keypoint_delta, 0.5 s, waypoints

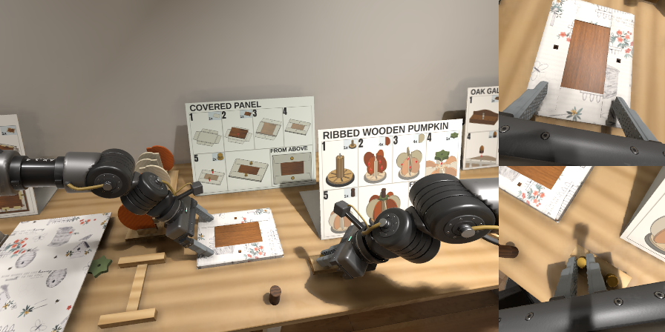R 180 515 300, -39 87 30, 62 0 79, 15. L -111 533 380, 58 81 7, 12 0 -99, 100. Base. Camera 559, 0 62 79, 100 0 0

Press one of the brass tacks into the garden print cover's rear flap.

R456480528509501512492501490 L500505501498502505498502496 B500500500
